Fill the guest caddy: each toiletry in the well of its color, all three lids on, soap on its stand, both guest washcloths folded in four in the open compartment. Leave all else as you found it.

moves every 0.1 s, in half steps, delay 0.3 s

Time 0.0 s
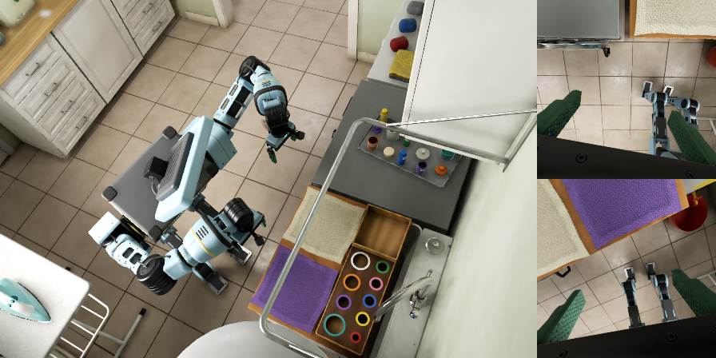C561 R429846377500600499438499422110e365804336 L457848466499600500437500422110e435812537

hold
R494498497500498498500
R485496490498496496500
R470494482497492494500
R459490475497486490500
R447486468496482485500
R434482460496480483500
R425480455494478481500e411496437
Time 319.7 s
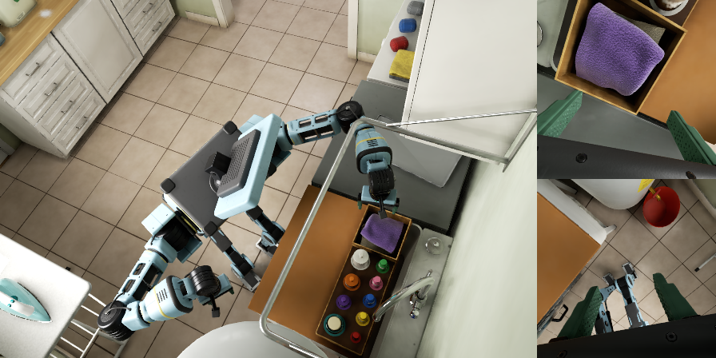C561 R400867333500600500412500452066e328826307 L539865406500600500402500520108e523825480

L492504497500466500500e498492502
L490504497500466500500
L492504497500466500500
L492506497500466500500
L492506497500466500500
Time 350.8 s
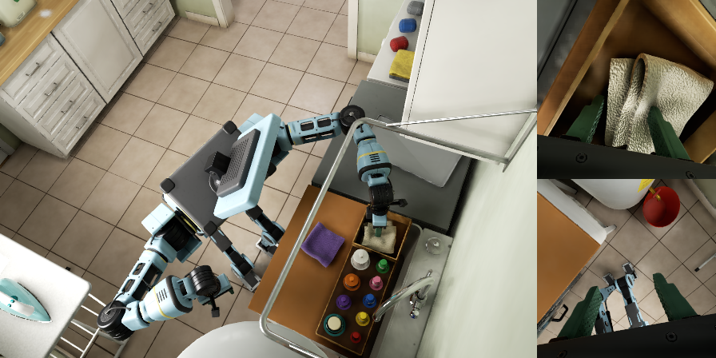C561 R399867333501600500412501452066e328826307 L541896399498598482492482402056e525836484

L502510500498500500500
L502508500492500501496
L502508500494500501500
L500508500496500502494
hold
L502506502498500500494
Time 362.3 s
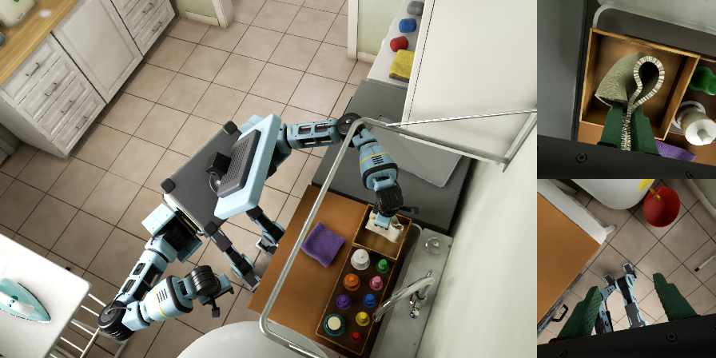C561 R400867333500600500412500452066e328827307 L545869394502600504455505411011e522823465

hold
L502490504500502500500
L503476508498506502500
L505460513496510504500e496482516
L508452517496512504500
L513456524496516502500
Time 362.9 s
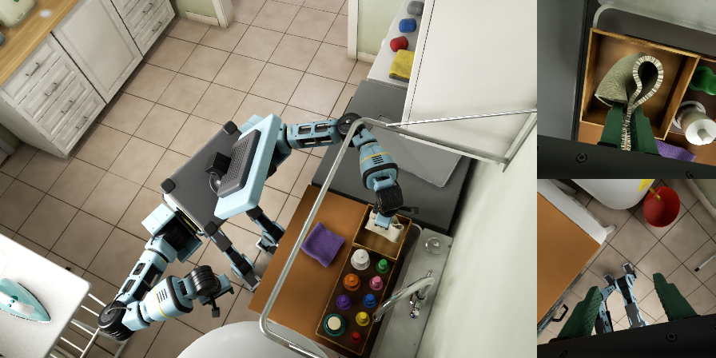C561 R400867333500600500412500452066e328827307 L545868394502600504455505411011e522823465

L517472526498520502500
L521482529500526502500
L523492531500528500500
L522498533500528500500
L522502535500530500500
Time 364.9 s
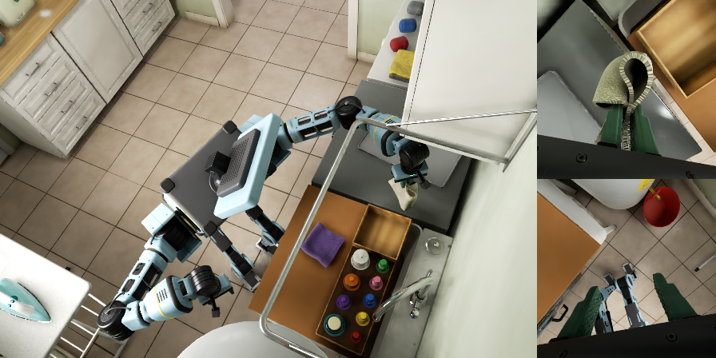C561 R400867333501600500412501452066e328826307 L567860426499600500401499484011e523825486

L516518520500526498500
L516518520500526500500e499504510
L516520520500526500500e499500510
L516518520500526500500e499506510
L516518520500526500500
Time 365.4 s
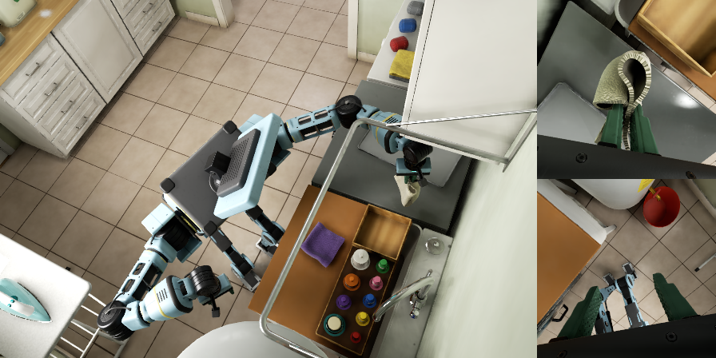C561 R400867333501600500412501452066e328826307 L571865432500600500400500508010e523828489

L514520518500528500500
L510518515500526500500
L508518515500522500500
L504518515500518498500
L501522512497512494500
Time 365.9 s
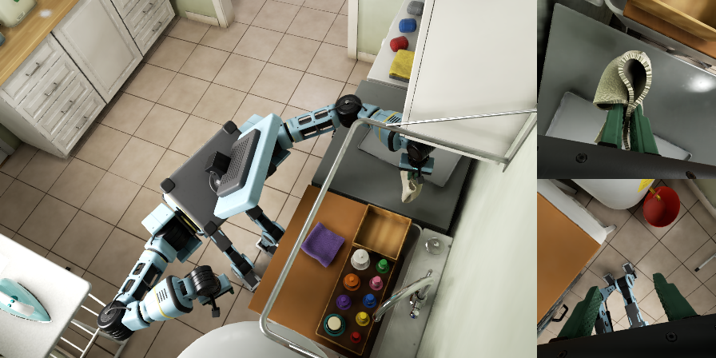C561 R400867333500600500412500452066e328826307 L576870437499600500405500532010e523830491

L499528512493506489500
L492532513493502487500
L487530511493500487500
L483526506493500487500
L483522506493502487500
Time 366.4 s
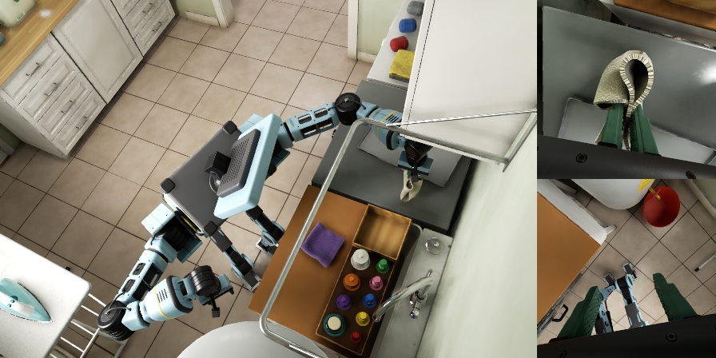C561 R400867333501600500412501452066e328826307 L577875440503600498411503545010e522833497

L485518508494500485500
L487516509491500487500
L487516507491500487500
L485514506493500487500
L485514508494500485500
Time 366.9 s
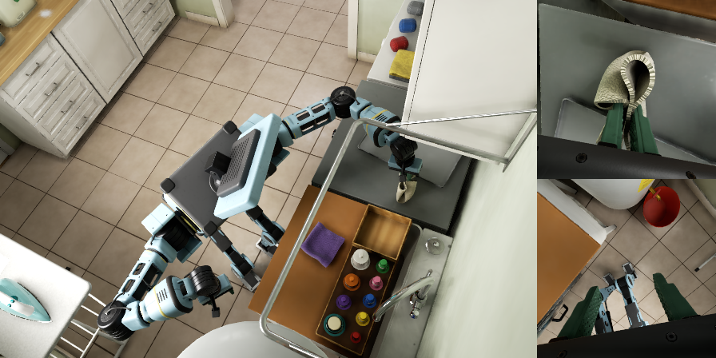C561 R400867333500600500412501452066e328826307 L572883443517598492412518544010e518838509

L485514508494500485500
L485514508493500487500
L485514506493500487500
L485514506493502487500
L485514508491500487500
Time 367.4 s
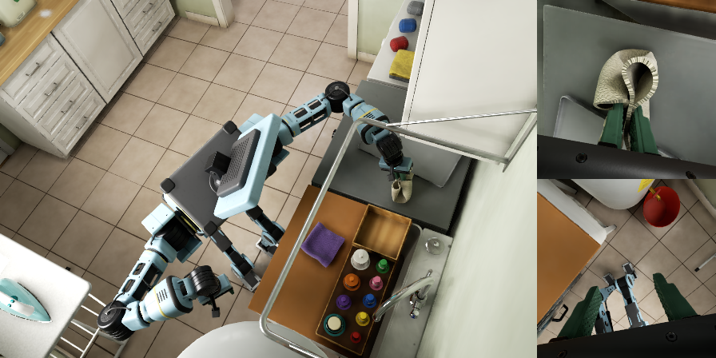C561 R400867333501600500412501452066e328826307 L568887445529595486415532542010e513841519

L487514509492500485500
L487514507494500485500
L487512507493500487500
L487510507493500487500
L487512507493500487500
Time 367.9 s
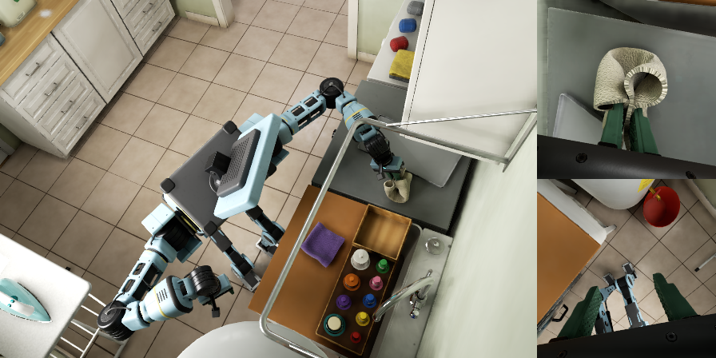C561 R400867333501600500412501452066e328826307 L564891447540589480420545540010e507844527

L487512505493500487500
L487512505493500487500
L487514507493500487500
L487514507493500489500
L489512507495500489500
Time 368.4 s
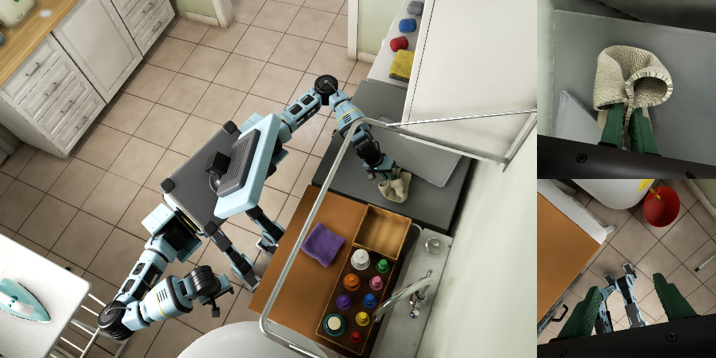C561 R400867333500600500412501452066e328826307 L561894449549583475425555537010e502846533

L489512505497502492500
L491510505497502492500
L494506503
L498502500498500498500
hold
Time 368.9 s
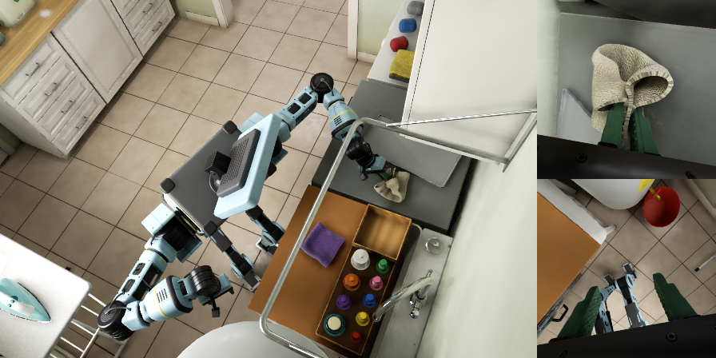C561 R400867333501600500412500452066e328826307 L557898451558576471432565534010e497847538

hold
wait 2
L494500503
L489498505e489506507
L487498507e489510505
L489496505500500500516
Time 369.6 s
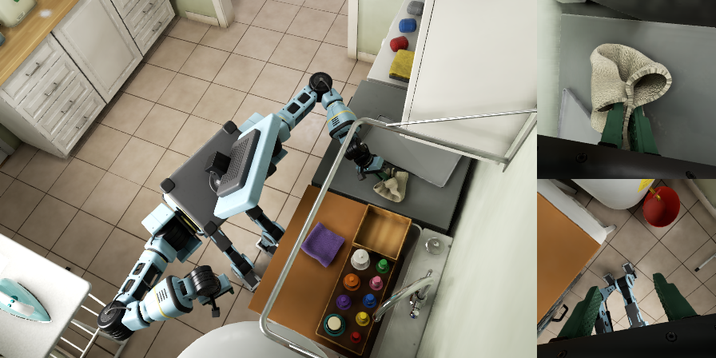C561 R400867333500600500412500452066e328826307 L557899451560574470433567533010e496847539

L498492502
L506490497
hold
L500498502
L487498507
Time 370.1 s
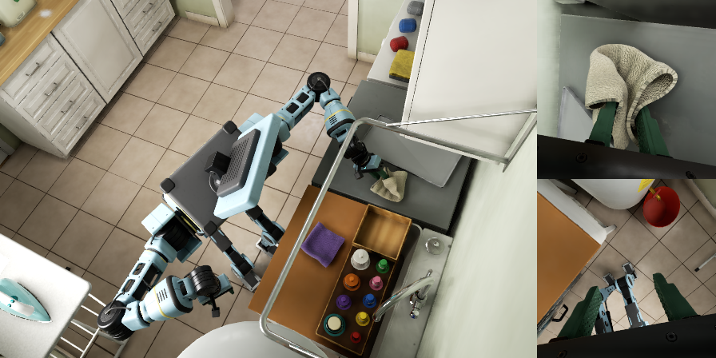C561 R400867333501600500412500452066e328826307 L555897452560574470433567533026e494848540

L477498511
L470498515
L466496518
L462492520502500504500
L462488520503500506503
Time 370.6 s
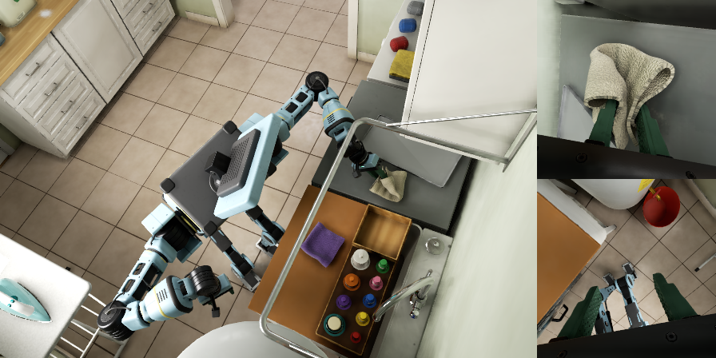C561 R400867333500600500412500452066e328826307 L552897453560574470433567533026e493849541

L470482515505500509500
L481478510507500513505
L491472505508500517500
L502466500511498523506
L511462495513498528500
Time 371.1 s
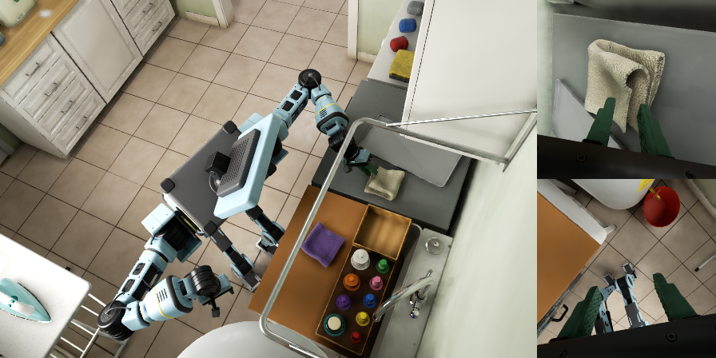C561 R399867333501600500412501452066e328826307 L542893458556578472430562535034e486849546

L517462494515500528505
L521468494515500528500
L523474493513500528505
L527480493513500526500
L527482493513500524503
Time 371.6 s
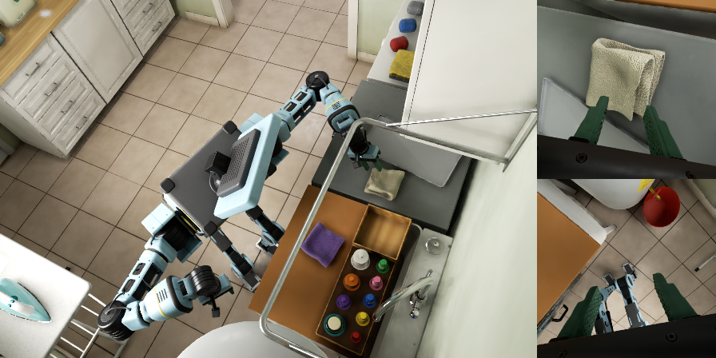C561 R400867333500600500412500452066e328826307 L544885458538590481419543540045e495846540

L525484493512500521500
L521486494510500519500
L514490498507500513500
L510492499505500509500
hold
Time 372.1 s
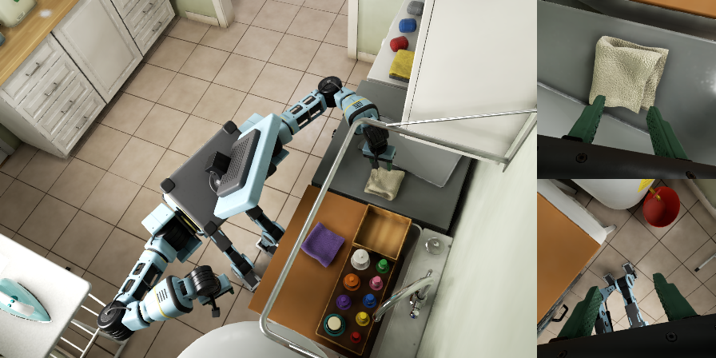C561 R400867333500600500412500452066e328826307 L551878456513599493412515544053e508842527

hold
hold
L509510495502500504500
L515520490503500506497
Re502500500 L522532482507500511500e520490468
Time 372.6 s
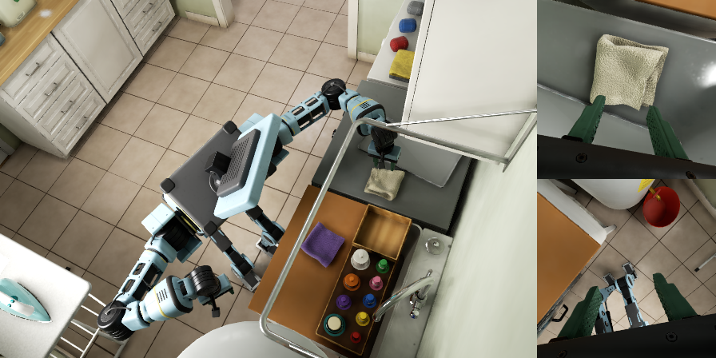C561 R400867333500600500412500452066e328826307 L553877456507600496411508545053e511841522

L529538477508500515500
L535544474508500517500
L535552474510500519496
L529546477508500517500
L520540484507500513500
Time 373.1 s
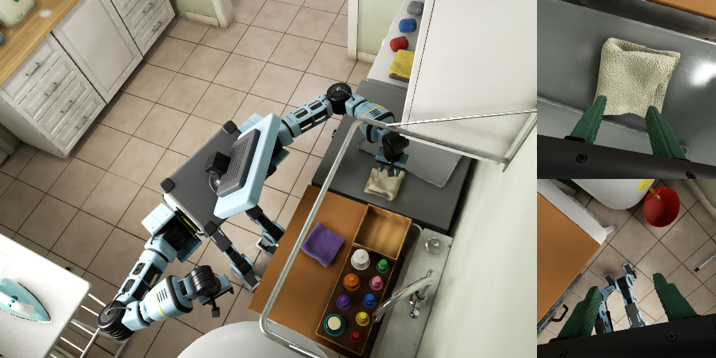C561 R400867333500600500412500452066e328826307 L558883452499600501411499545050e516839515

L513534491503500506500
L507532495502500502500
L502532498
L502532500502500500500
L500528500502500502500
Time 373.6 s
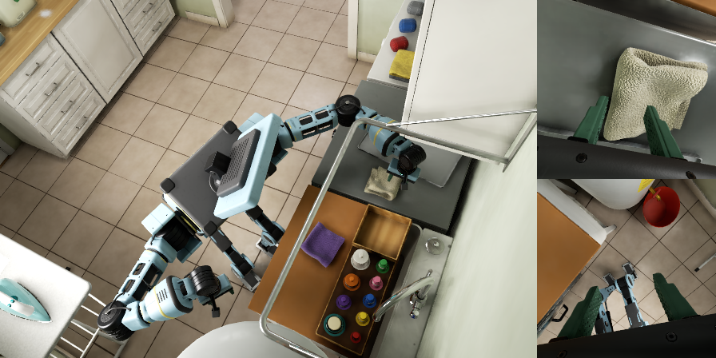C561 R400867333500600500412500452066e328826307 L565896447484599507412483544046e522841501

L500524500
L500514500
L500506500500500500496
L498502502
L496504502502500502495
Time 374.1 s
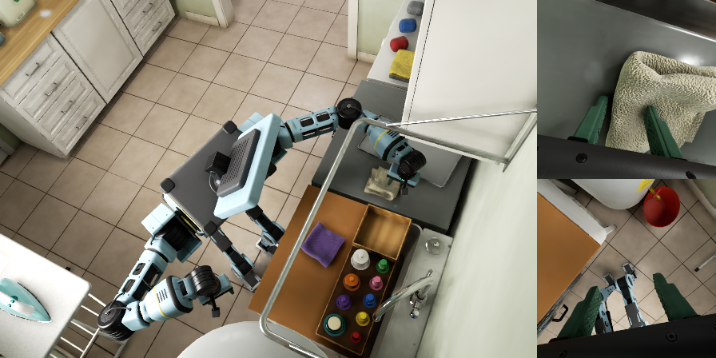C561 R400867333501600500412500452066e328826307 L565903447483598508412481544046e522844499

L496504502502500504500
L496504502502500504496
L496502504502500504500
L496502502502500504496
L496504502504500504500
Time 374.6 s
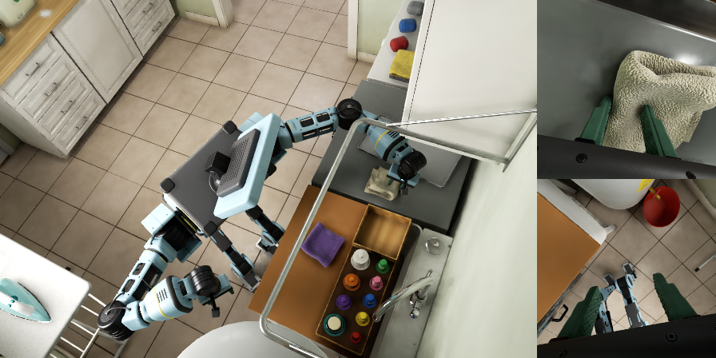C561 R399867333501600500412501452066e328826307 L564903447481598509413479544034e523844498

L496504502504500504495
L494502503503500506500
L494502503503500508496
L496504504503500508500
L496504502503500508495
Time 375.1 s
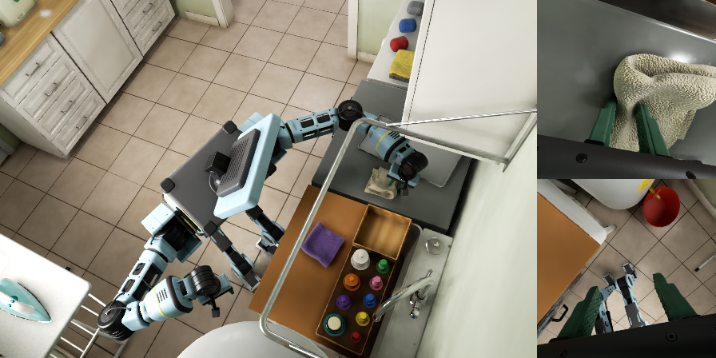C561 R399867333501600500412501452066e328826307 L563903447477597512414475543026e523844497

L496502502503500506500
L496502504504500504500
hold
L498504502502500502500
L498504502502500502494
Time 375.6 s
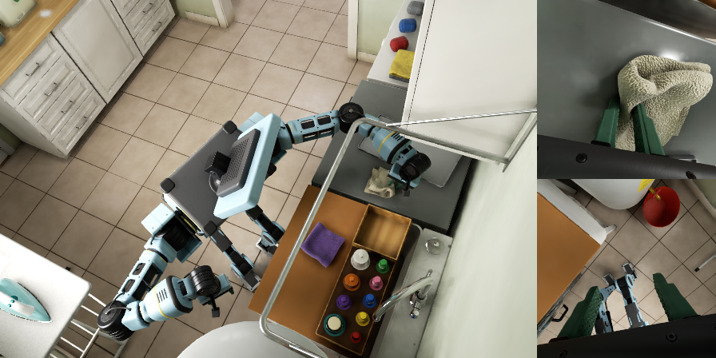C561 R399867333501600500412501452066e328826307 L562903448470594514416467543019e524845494

hold
L500504500500500500495
hold
L500504502500500500496
hold
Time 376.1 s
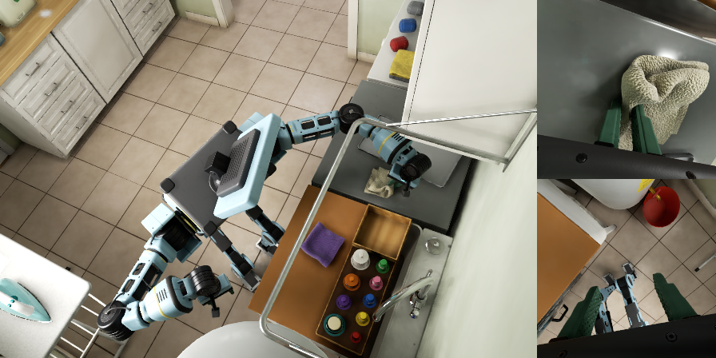C561 R399867333501600500412501452066e328826307 L562903448469594515416465542012e524845493

hold
hold
L500492502498500498497e497488510
L498480504497500494500
L494470503497500492497
L492460503497500492500
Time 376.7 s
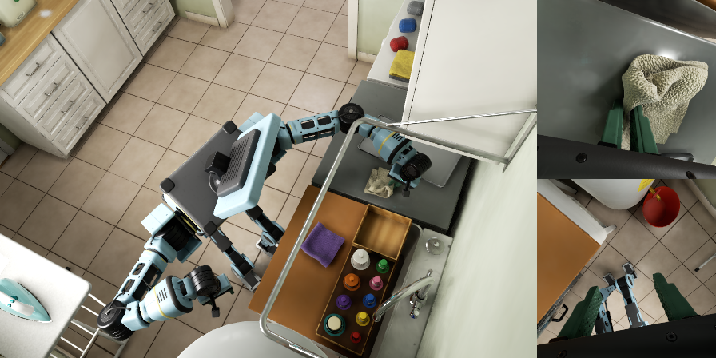C561 R399867333501600500412501452066e328826307 L561902448469594515416465542010e524845493

L492456503495500491500
L494454503493500489500
L491450505493500487500
L492444503492500485500
L494448499492502485500
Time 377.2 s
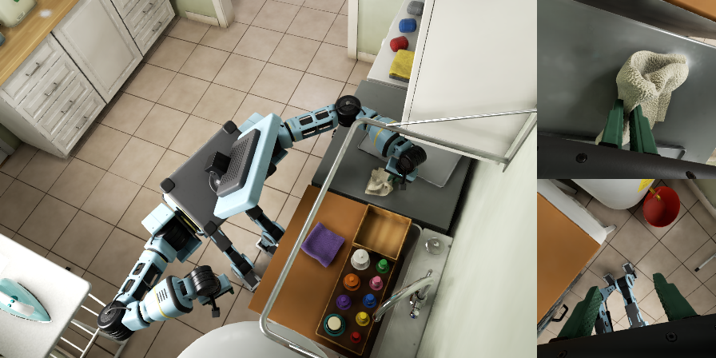C561 R400867333500600500412501452066e328826307 L560893449477597512414474543009e522841500

L497456494492506485500
L501468492493514491500
L503478492496524496500
L503484490498528498500
L503484490496530498500
